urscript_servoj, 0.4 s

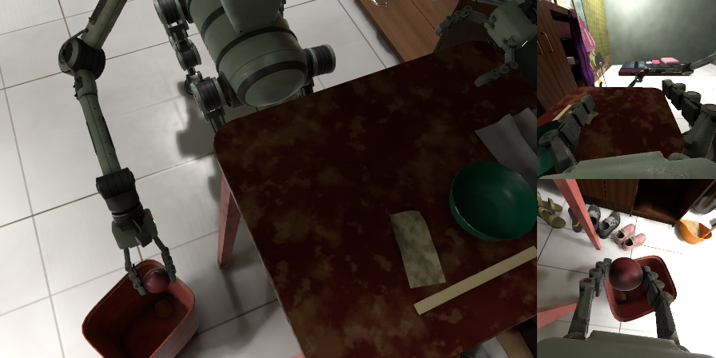R joints 22 48 -16 77 -131 50 1, 688 -484 477, 66 0 -75, -1 -100 0, 56. L joints 44 39 -9 79 -57 86 -49, 614 205 840, 13 -99 -7, -98 -14 16, 116. Torso joints 121. Camera 1017 -394 1489, -41 21 -89, 40 92 4
servoj([0.3846, 0.8354, -0.2775, 1.3396, -2.2853, 0.8721, 0.0207]) # right
rq_move(131) # right
servoj([0.7735, 0.6842, -0.1510, 1.3858, -0.9983, 1.4997, -0.8620]) # left
rq_move(0) # left
set_torso([0.121])

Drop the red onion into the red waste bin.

servoj([0.4509, 0.7233, -0.3114, 0.9822, -2.2707, 0.6592, -0.1117]) # right
rq_move(152) # right
